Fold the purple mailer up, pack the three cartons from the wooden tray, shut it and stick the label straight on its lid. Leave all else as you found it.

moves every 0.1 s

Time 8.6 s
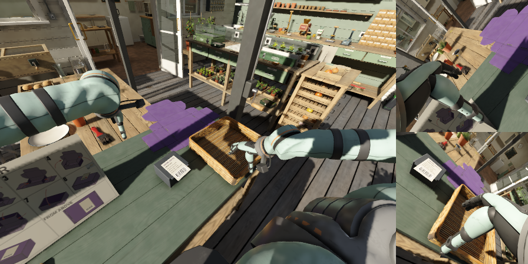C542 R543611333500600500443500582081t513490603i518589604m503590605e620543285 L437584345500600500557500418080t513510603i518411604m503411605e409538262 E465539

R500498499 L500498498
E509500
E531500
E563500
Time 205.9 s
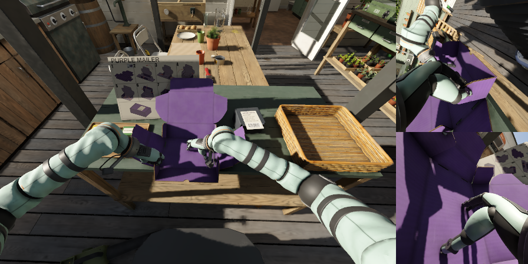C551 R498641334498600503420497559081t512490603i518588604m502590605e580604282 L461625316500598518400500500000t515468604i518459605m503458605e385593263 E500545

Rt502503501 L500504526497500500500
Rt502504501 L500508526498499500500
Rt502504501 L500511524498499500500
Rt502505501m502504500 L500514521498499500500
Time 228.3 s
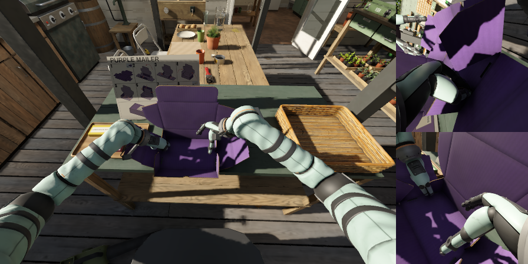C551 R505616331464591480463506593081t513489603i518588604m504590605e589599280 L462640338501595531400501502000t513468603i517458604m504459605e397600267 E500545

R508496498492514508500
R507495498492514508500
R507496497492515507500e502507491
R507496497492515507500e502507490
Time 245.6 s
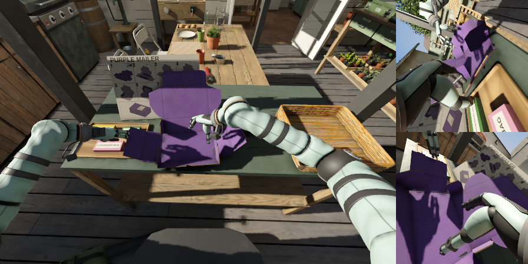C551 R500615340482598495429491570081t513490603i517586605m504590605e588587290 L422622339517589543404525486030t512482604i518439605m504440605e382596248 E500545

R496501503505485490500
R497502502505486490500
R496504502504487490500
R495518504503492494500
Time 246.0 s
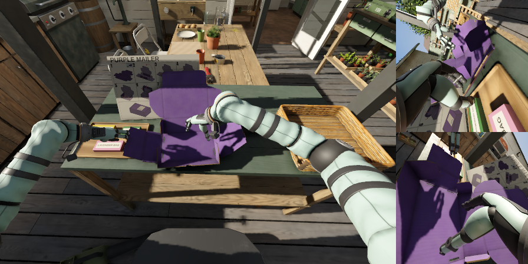C551 R499617341499600499415499552081t513490603i517586605m504590605e583582295 L422622339517589543404525486030t512482604i518439605m504440605e382596248 E500545

R495532505501497498500
R496539502
R498539500 L501495499
R500531499 L501481499
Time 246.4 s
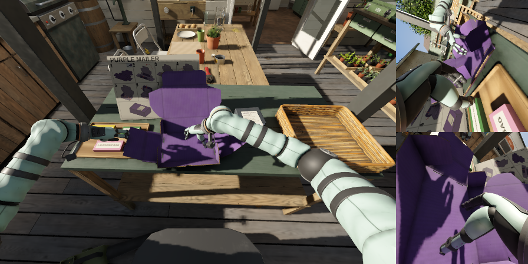C551 R497635343500600500413501550081t513490603i517586605m504590605e579589292 L422621339517589543404525486030t512482604i518439605m504440605e382596248 E500545

R500521499 L504466499
R501516499 L515463500500501503500
R501514497 L528470502499501506500
R502509492 L540482503498502509500
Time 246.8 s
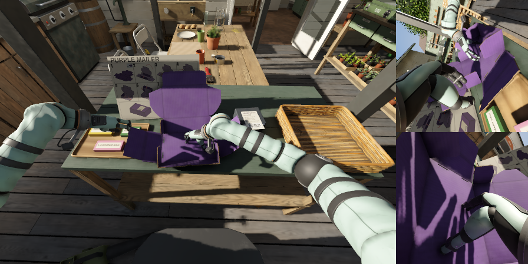C551 R497641343499600501414499550081t513490603i517587605m502591604e577593291 L430608340511590542403518487030t512482604i518439605m504440605e379589253 E500545

R503508485i501503499 L548493505497503511500
R502507482i501503499m502497502 L551500507497503511500e518496538
R502506480t503499500i501503499m503495502 L548503507497502511500e523499538
R503506479t504499500m503493503 L539507507498501507500
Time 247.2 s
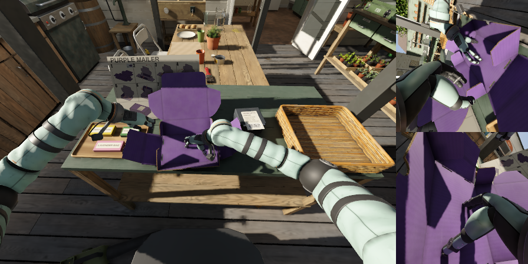C551 R497641336499600502414498550081t509490603i517590604m501596603e580595288 L450609343497593538401501490030t512482604i518439605m504440605e386586268 E500545

R503506480t505499500m504491503 L528512507
R502502488t506499500m504489503 L520516508
R501500496t507499500i501500500m504488503 L516518508
R501504500i500499500m503487503 L509511505
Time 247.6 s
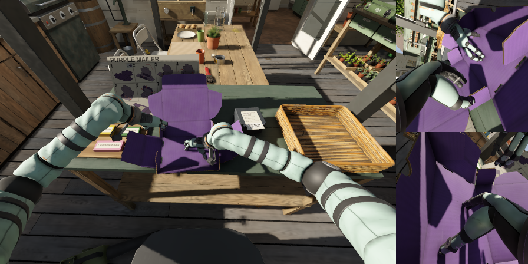C551 R497641333499600501414499550081t514489603i518590604m504593604e582596286 L459617347497593537400501490030t512482604i518439605m504440605e393590274 E500545

R501508499m502488503 L503502501
R502509498m501488503
Rt500501500m500488503
R502509498t500502500i500503499m500487503
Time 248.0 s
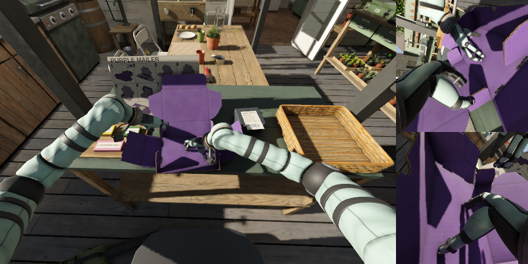C551 R497641334498600502414497550081t515488602i518587605m504593604e582597287 L459617347497593538401501490030t512482604i518439605m504440605e394591275 E500545

Rm500486503
Ri500504499m500486503
Rt501504501m500485503
Rt499504502i500498501m500493502 L500504504t500496500i500504500m500505500
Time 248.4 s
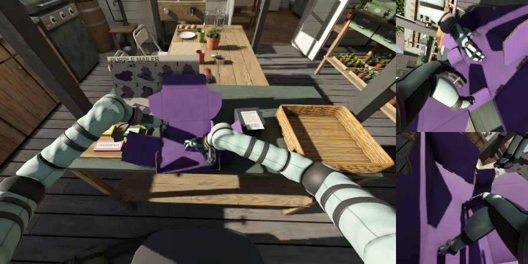C551 R497641334498600502413497550081t515488602i518590604m504593604e582597287 L459617347497593538401501490030t512482604i518439605m504440605e394591275 E500545

Rt499509503i500493502m499494501 L499512511
Rt499516503i500488503m500492501 L499517515500501500500i500504500
Rt499518504i500489503m500490502 L499519516t500496500i500504500m500505500
Rt499513503i500494502m500492502 L499515513i500504500m500505500
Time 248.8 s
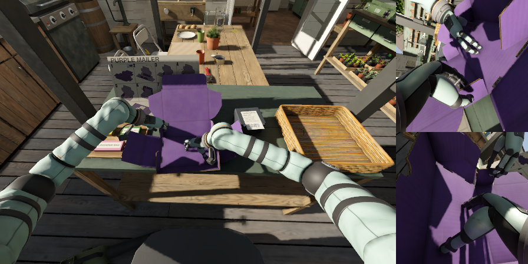C551 R497641334499600501413498550081t514490603i518585606m504593604e582596287 L458625354498593537400501491019t512477604i518445605m504446605e398593276 E500545

Rt499510503i500497501 L500506506t500497500i500504500
Rt499507502i500499500m500494502 Lt500497500i500504500m500505500
Rt499505501i500501500 Lt500497500i500504500m500505500
Rt499504501m500495502 L500499500t500497500i500505500m500505500
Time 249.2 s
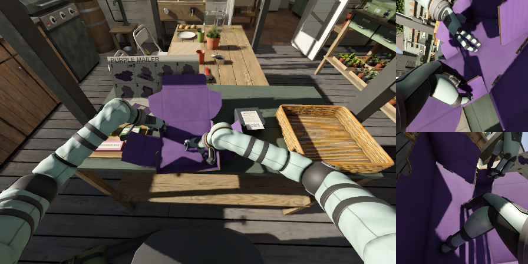C551 R497641334499600501413498550081t514490604i518585606m503593604e582596287 L458626354498593538400501491012t513475604i518449605m504451605e399594277 E500545

Rt499503501i500502500 Lt500497500i500505500m500505500
Lt500496500i500505500m500505500
Rt499502501 Li500505500m500504500
Lt500496500i500505500
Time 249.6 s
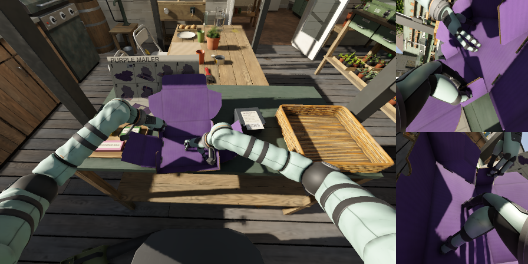C551 R497641334499600501414498550081t513490603i518587605m503594604e582596287 L458626354497593538400501491002t513471604i518455606m504457606e399594277 E500545

Ri500501500m500495502 Lt500501500i500503500m500501500
Rt499502501 Lt501490497i499507497m500504498
Rt499501501 Lt503479491i499513493m500508495
L501500498t504471486i499517490m500510494
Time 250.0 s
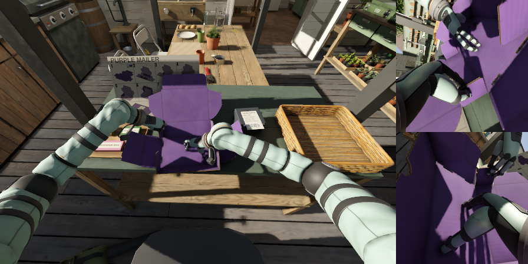C551 R497641334498600501414498550081t513490603i518587605m504594604e582597287 L458626354497593538400501491000t513469604i516459604m503458605e399594277 E500545

L502500493499500500500t504473486
Rt499504501i500499500 L502501489498500500500t504473486m502511494
Rt499503501i500501500 L503504485498500500500
L503507483497500500500
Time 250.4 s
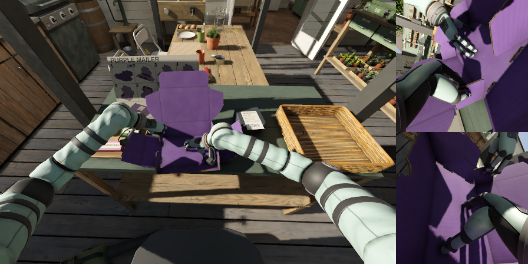C551 R497641334498600501413498550081t514489603i518587605m504594604e582596287 L459628349498593536400501491000t512468604i517459604m502458604e397595275 E500545

Rt499502501 L502509484497500500500m503510495
L502511486497500500500
L501512488496500500500
L501511490
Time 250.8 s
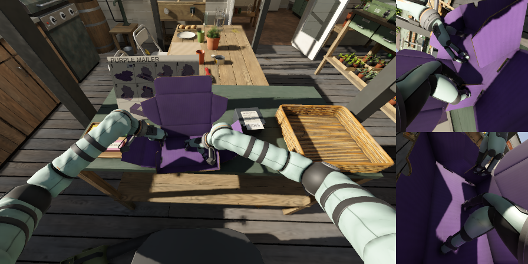C551 R497642334498600501414498550081t513490603i518587605m504594604e582597287 L459632343498595532400500491000t511468604i517459604m502459604e396597271 E500545

L501509493
Rt499501500 L501507496e503506496
Ri500501500m500496502 L500504498
hold
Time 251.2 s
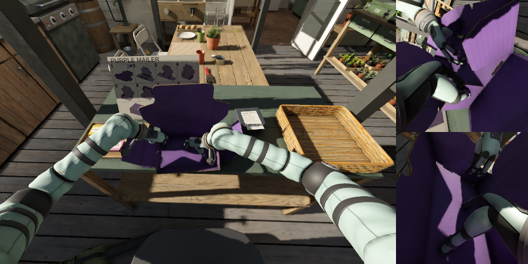C551 R497642334498600502414498550081t513490603i518588605m504594604e582597287 L460634342498595532400501491000t511468604i517459604m502459604e396598270 E500545

hold
hold
R502490499t499498500i500503499m500498501
R502472499t499490496i500511495m500506496
R501458500t499482489i500522487m500516489
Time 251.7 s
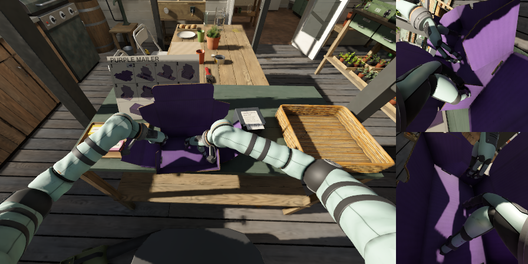C551 R497636333500600501414500550081t513488603i518590604m503593604e583594288 L460634341498595531400501491000t512468603i517459604m502459604e396598269 E500545

R501456499t499481487i500518488m500514490
R504464499498503501500i500513490m500510492
R507474500496507503500t501494495i500508493m500506495
R507484501493511505500t501498497i500506494
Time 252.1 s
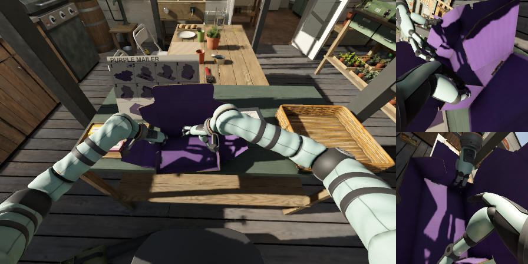C551 R499621333498600498416500555081t512470591i517607595m503608593e586586292 L460634341498595532400501491000t512468603i517459604m502459604e396598269 E500545

R506491501492513507500t501499498i500505494
R506494500491514507500i501505494m500501499
R506494500491514507500
R506495500491514507500i500500499
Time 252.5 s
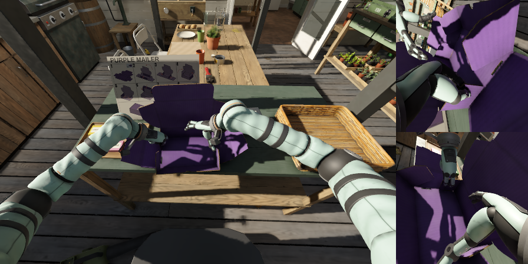C551 R501618333488598487427500569081t513469589i518611590m503610591e589587290 L460634341498595532400500491000t512468603i517459604m502459604e396598268 E500545

R506495501492515507500i500498501
R507495501492515507500e505506493
R507496500491514507500
R507496500491514507500
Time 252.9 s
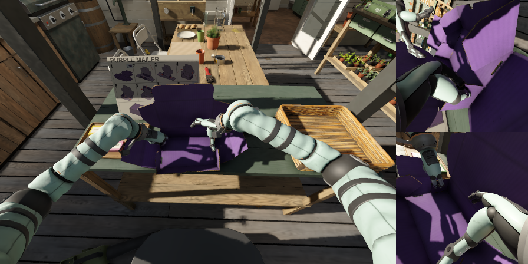C551 R503616334472593478447504584081t513469589i518610590m503611591e592588288 L460634341498595532400500491000t512468603i517459604m502459604e396598268 E500545

R507496500492514507500
R508495500492514507500
R508495500491514506500 Lt504473486m503511494
R507495500491514506500
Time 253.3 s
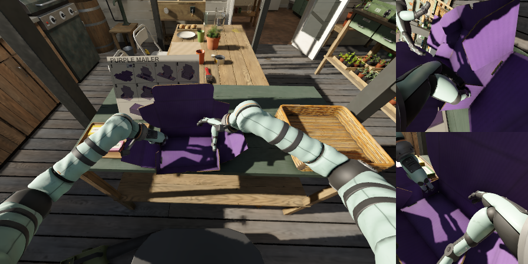C551 R506614334457586474465511593081t513469589i518610590m503611591e595589285 L460634341498595532400500491000t511468603i517459604m502459604e396598269 E500545

R507496500492514507500
R508496499492515507500
R508496499491515507500
R507496499491514507500
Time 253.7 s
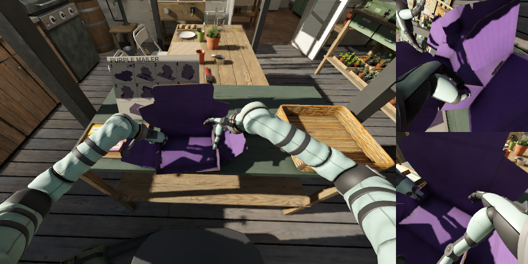C551 R509613334442578474485521597081t513469589i518610590m503611591e598591282 L460634341498595532400500491000t511468603i517459604m503458604e396598269 E500545

R507495500492514507500
R507496500492514507500
R507496499491514507500
R507495499491514507500
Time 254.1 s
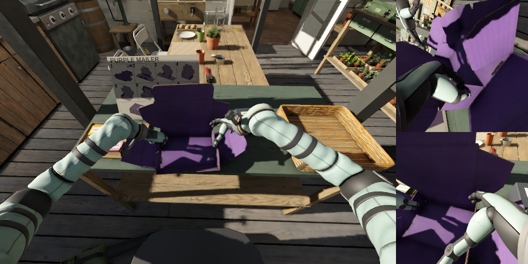C551 R512611334429567478503533594081t513469589i518610590m503611591e601591279 L460634341498595532400501491000t511468603i517459604m503459604e396598269 E500545

R507496499492513506500
R504498499495508504500
R501498499
hold
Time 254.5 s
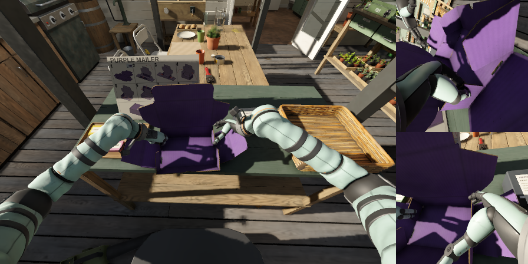C551 R513610335423561483512541590081t513469589i518610590m503611591e602592277 L460634341498595532400500491000t511468603i517459604m503459604e396598269 E500545

hold
R499512499507498499500
R499524498513496499500
R499524497513497499500
